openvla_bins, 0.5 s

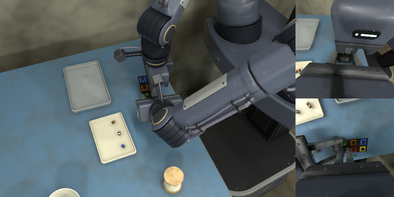R 17 -24 886, -1 61 79, -21 -78 60, 9. L 12 -4 881, -18 -29 94, 98 -15 13, 42. Camera 1511, 1 -61 -79

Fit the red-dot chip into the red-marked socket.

124 110 139 128 128 128 0 128 128 128 128 128 128 97
